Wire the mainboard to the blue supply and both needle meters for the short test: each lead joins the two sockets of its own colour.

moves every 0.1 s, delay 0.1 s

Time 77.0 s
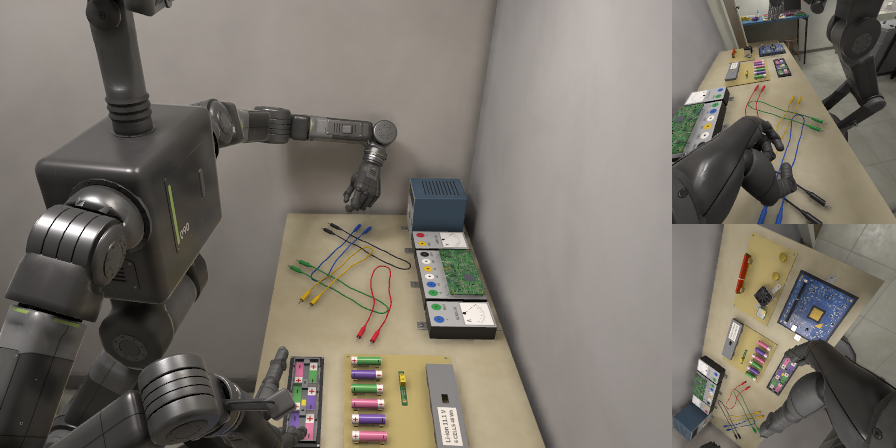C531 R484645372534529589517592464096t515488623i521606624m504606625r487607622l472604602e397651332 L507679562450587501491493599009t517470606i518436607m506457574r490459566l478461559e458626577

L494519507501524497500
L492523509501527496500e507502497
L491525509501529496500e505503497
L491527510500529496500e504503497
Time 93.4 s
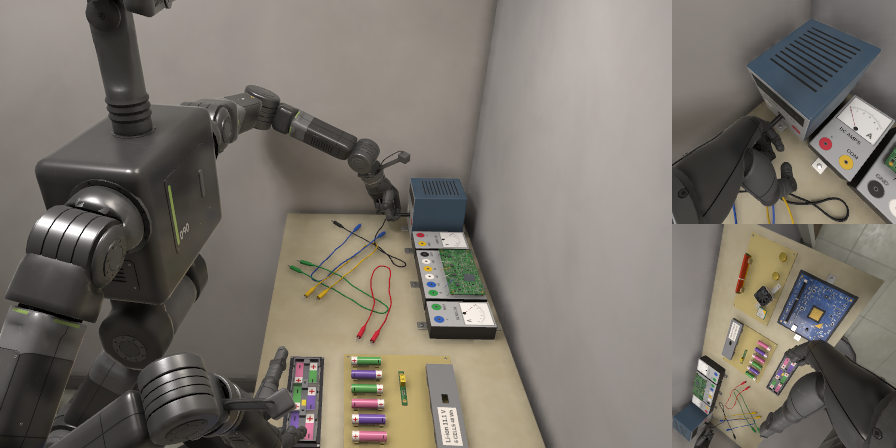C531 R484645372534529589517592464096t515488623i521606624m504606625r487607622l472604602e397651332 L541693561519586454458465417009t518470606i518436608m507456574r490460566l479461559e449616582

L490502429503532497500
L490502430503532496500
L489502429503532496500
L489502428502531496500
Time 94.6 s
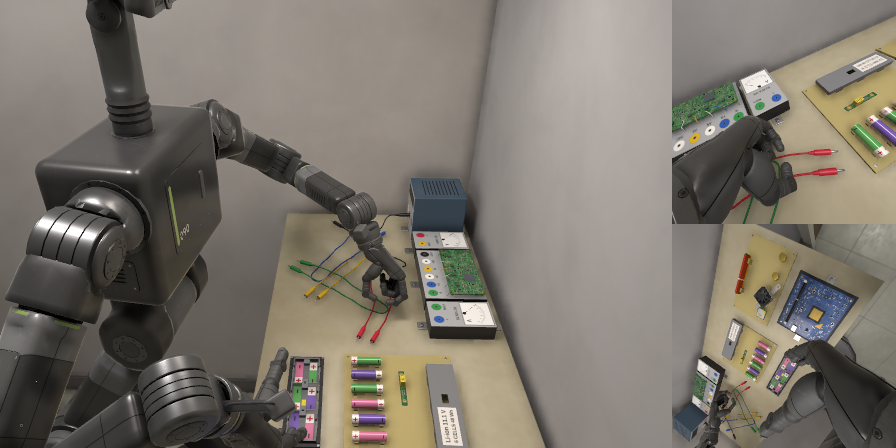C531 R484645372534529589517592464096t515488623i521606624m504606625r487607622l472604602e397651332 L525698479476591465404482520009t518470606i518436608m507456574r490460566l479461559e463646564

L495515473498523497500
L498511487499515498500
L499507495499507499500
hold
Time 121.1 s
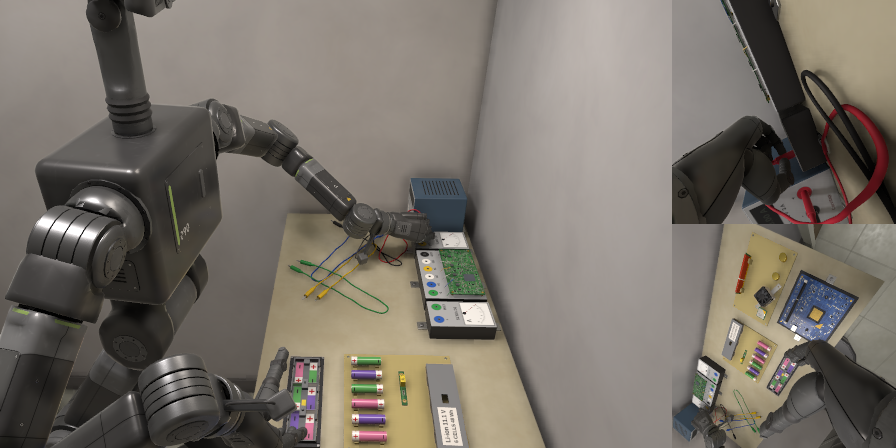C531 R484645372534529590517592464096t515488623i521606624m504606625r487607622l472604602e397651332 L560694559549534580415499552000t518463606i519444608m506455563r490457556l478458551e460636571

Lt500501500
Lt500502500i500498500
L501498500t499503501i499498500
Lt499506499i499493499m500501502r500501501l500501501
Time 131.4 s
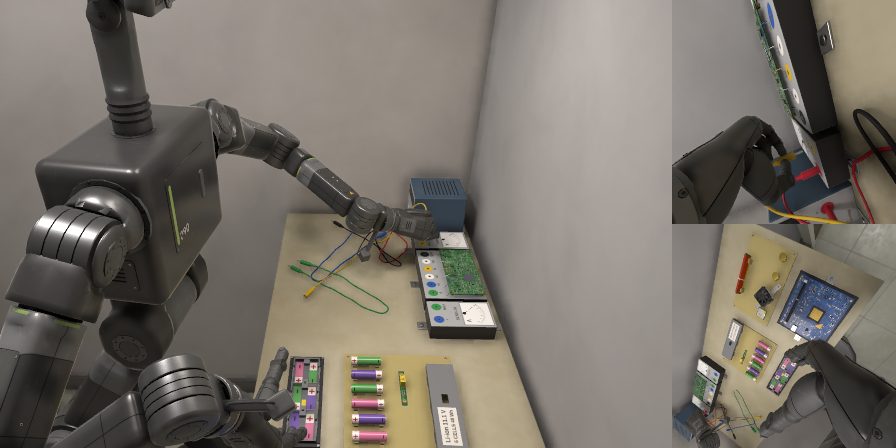C531 R484645372534529590517592464096t515488623i521606624m504606625r487607622l472604602e397651332 L561687548547540578415499552001t518465606i519445608m506455563r490457556l478458551e461638570

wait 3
L499504499
L498508499e501502498
L498510499e501502498
L500507499
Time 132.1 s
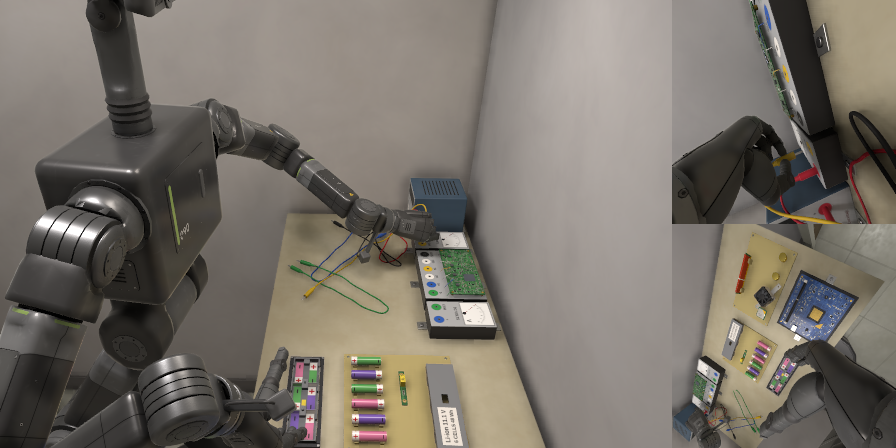C531 R484645372534529590517592464096t515488623i521606624m504606625r487607622l472604602e397651332 L561689548547540578415499552001t518465606i519445608m506455563r490457556l478458551e461639569

L501505499
L500504499
L500504499
L500504499
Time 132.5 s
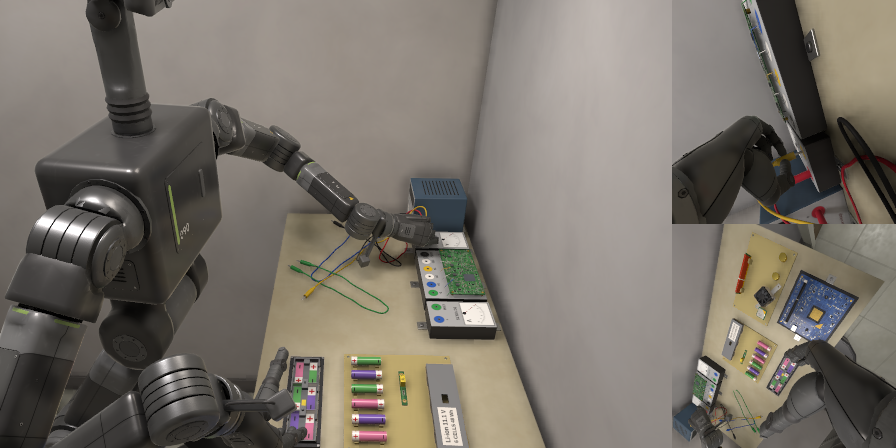C531 R484645372534529590517592464096t515488623i521606624m504606625r487607622l472604602e397651332 L561691548547540578415499552001t518465606i519445608m506455563r490457556l478458551e462639569

hold
Li501505497
Lt501495497i501506496
Lt501494497i501507496
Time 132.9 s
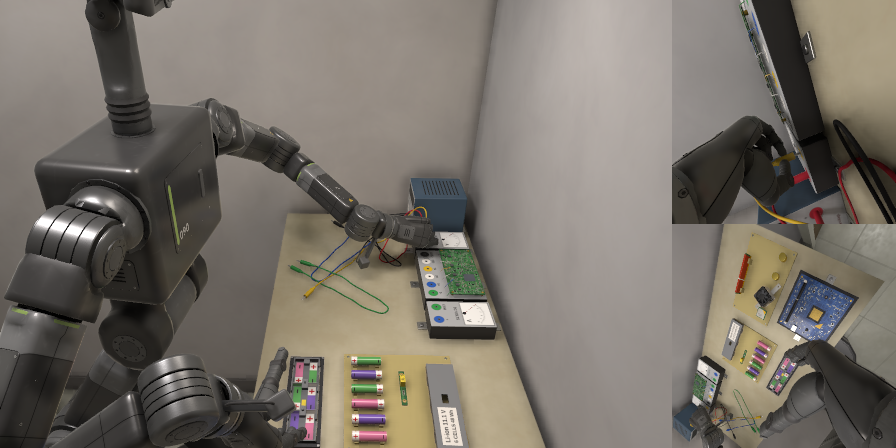C531 R484645372534529590517592464096t515488623i521606624m504606625r487607622l472604602e397651332 L560692547547540578414499552001t517465606i519445608m506455563r490457556l478458551e462640568

Lt501493496i501508495m500500499
Lt502492496i502509495
L500502499t502487493i503513491m500501500
L500503499t503483490i504516488
L500505499
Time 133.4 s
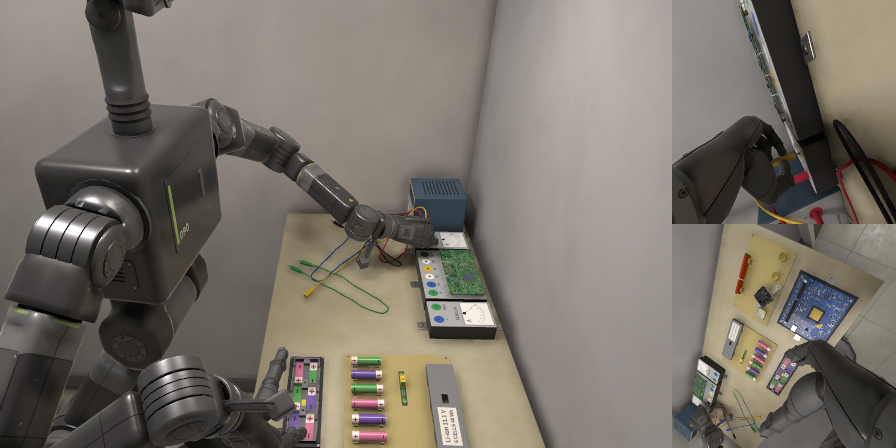C531 R484645372534529590517592464096t515488623i521606624m504606625r487607622l472604602e397651332 L560692547547540578414499552001t517465606i519445608m506455563r490457556l478458551e462640568

L499507499t503482490i504517488
L499507499m500499500
L499507500
L498509500
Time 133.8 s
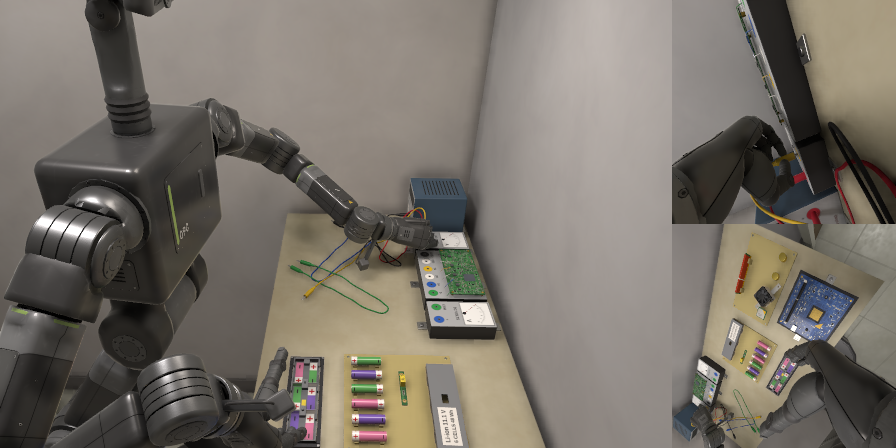C531 R484645372534529590517592464096t515488623i521606624m504606625r487607622l472604602e397651332 L560693547547540578414500552000t517465606i519445608m506455563r490457556l478458551e462641568

L498510500
L498510500
L497510501
L497510500
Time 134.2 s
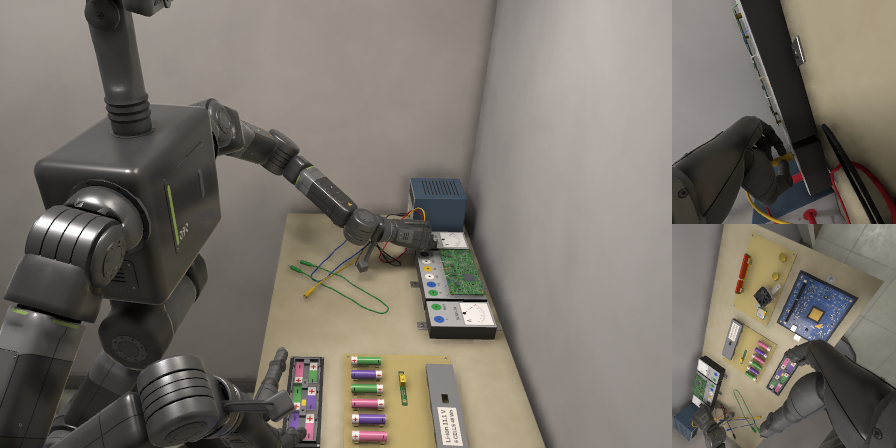C531 R484645371534529590517592464096t515488623i521606624m504606625r487607622l472604602e397651332 L560695547547540578414500552000t516464606i518444609m506455563r490457556l478458551e461641568

L496510500
L496510500
hold
L500500500500500501500
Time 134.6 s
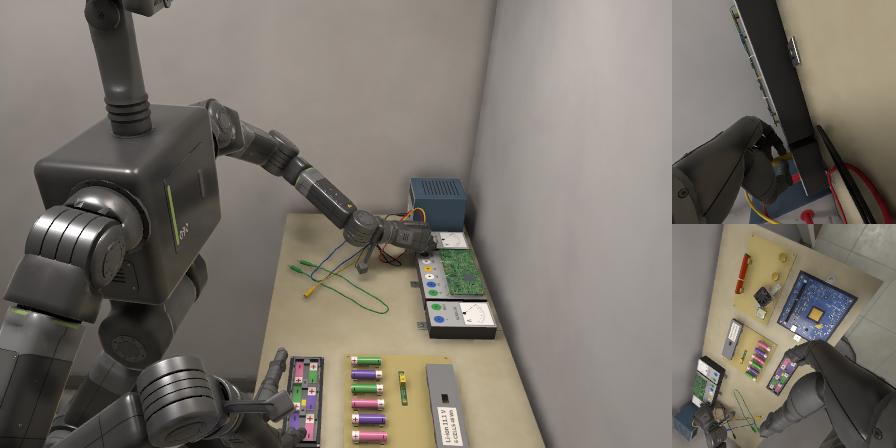C531 R484645371534529590517592464096t515488623i521606624m504606625r487607622l472604602e397651332 L560695548548540578414500552000t515464606i518444609m506455563r490457556l478458551e461642567

hold
Li504519486
hold
hold
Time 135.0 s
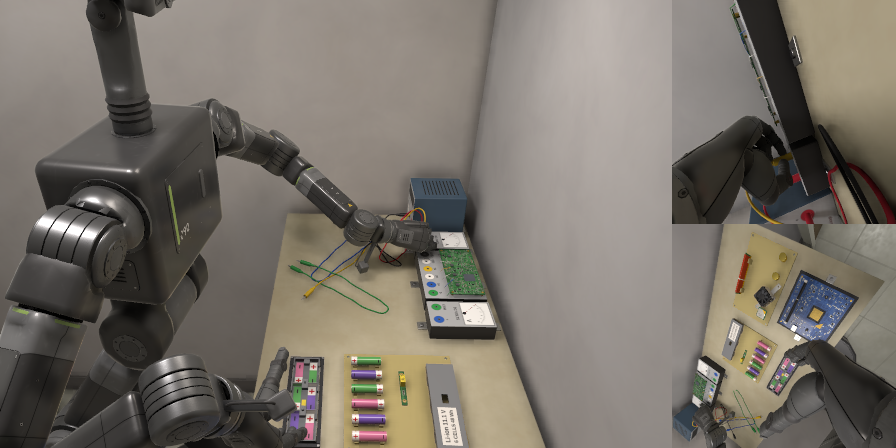C531 R484645372534529590517592464096t515488623i521606624m504606625r487607622l472604602e397651332 L560695548547540578414500552000t516464606i519444609m506455563r490457556l478458551e461642567

hold
L499499499500500501500
L499497499t503487493i503514490
Lt501496498i501505497
Lt500501500i500499500
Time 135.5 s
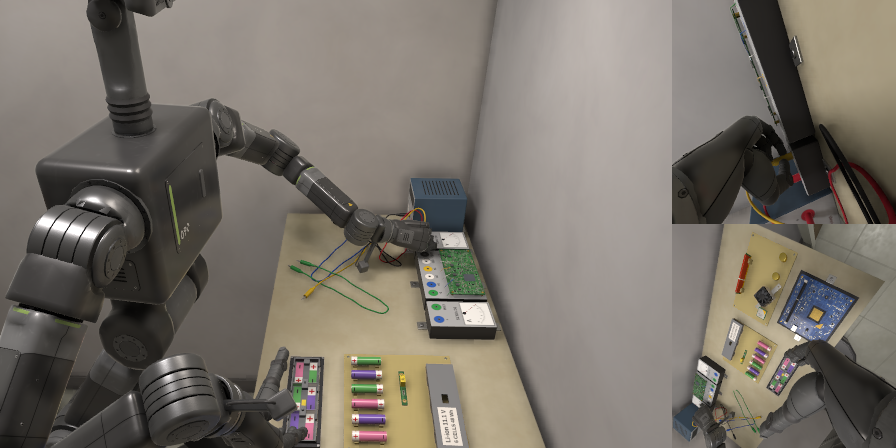C531 R484645372534529589517592464096t515488623i521606624m504606625r487607622l472604602e397651332 L560695548547541578414499552000t517464606i518444609m506455563r490457556l478458551e461642568

L499497499
Lt500502500i500498500
Lt500503500i500498500
Lt500506501i499493499m500501502r500501501l500501501
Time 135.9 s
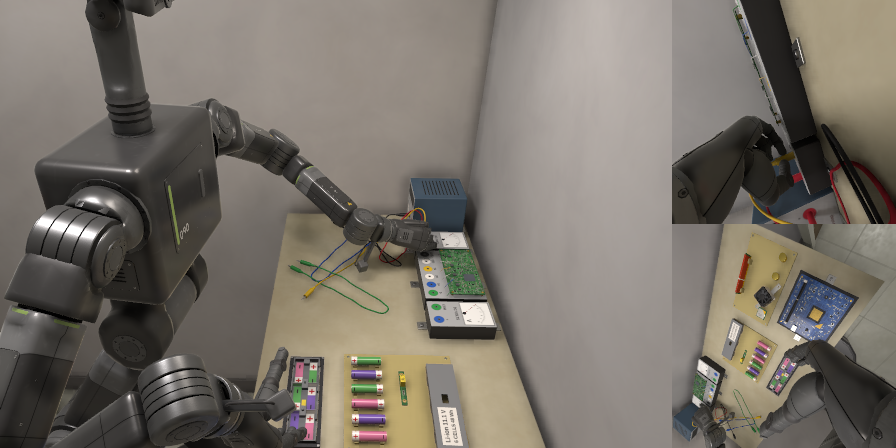C531 R484645372534529590517592464096t515488623i521606624m504606625r487607622l472604602e397651332 L560694547547540579414499552002t516466606i519442609m506455563r490457556l478458551e461641568

Lt500505500i499493499m500501505r500503503l500501504
Lt501502500i499495499m500502507r500502506l500501503
Lm500501507l501501506
Lm500500506r500500503l501501504
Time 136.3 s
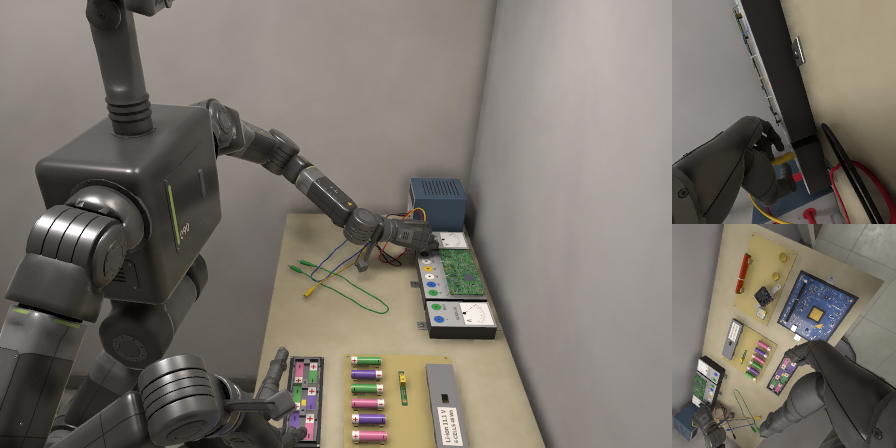C531 R484645372534529590517592464096t515488623i521606624m504606625r487607622l472604602e397651332 L560694547547540578414499552010t517470606i518436608m506456568r490460559l478460554e461641568

L500499498r500500502l501501504
L498499496i500501500r500500502
L494497493r500500502
L490494492r500500502
